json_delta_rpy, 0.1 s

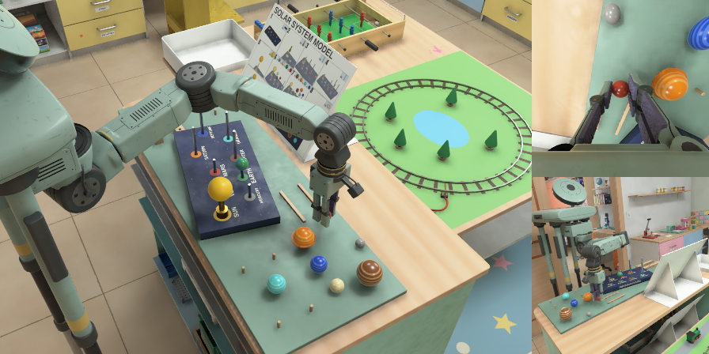R 678 -337 62, 0 0 -100, -100 -8 0, 25. Base. Camera -17 -914 1029, 48 55 -69, 75 -66 0

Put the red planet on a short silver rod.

{"arm": {"position": {"x": -4.1, "y": 14.1, "z": 12.5}, "grip": 0.00}}
